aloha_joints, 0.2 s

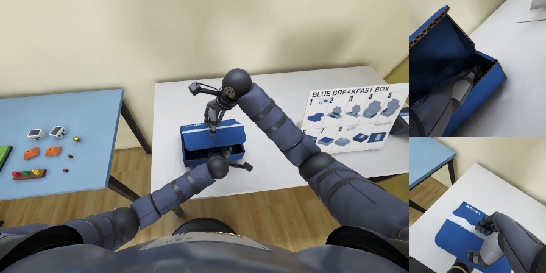R joints 40 16 -44 104 41 -101 49, 467 -18 213, -42 14 -89, 90 19 -40, 50, tips 15 15 124, 21 79 125, 4 80 126, -13 80 122, -27 82 109. L joints 14 3 -59 88 -18 -69 59, 431 -72 15, 3 -4 -100, -100 9 -3, 30, tips 55 -104 74, 27 -144 96, 5 -154 102, -18 -145 95, -40 -123 85. Torso joints 808. Base. Head 0 58. Camera 119 0 725, 53 0 -85, 0 -100 0
[0.237, 0.046, -1.026, 1.539, -0.319, -1.209, 1.034, 0.31, 0.055, -0.104, 0.074, 0.027, -0.144, 0.096, 0.005, -0.154, 0.102, -0.018, -0.145, 0.095, -0.040, -0.123, 0.085, 0.693, 0.273, -0.776, 1.813, 0.707, -1.766, 0.860, 0.52, 0.015, 0.015, 0.124, 0.021, 0.079, 0.125, 0.004, 0.080, 0.126, -0.013, 0.080, 0.122, -0.027, 0.082, 0.109, 0.808, 0.000, 0.000, 0.000, 0.002, 1.018]

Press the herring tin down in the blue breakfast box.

[0.234, 0.053, -1.025, 1.545, -0.310, -1.208, 1.028, 0.30, 0.056, -0.103, 0.075, 0.027, -0.143, 0.097, 0.004, -0.154, 0.102, -0.017, -0.145, 0.098, -0.040, -0.123, 0.085, 0.693, 0.273, -0.776, 1.813, 0.708, -1.766, 0.860, 0.52, 0.015, 0.014, 0.124, 0.021, 0.079, 0.125, 0.004, 0.079, 0.126, -0.013, 0.080, 0.122, -0.027, 0.082, 0.109, 0.808, 0.000, 0.000, 0.000, 0.002, 1.018]
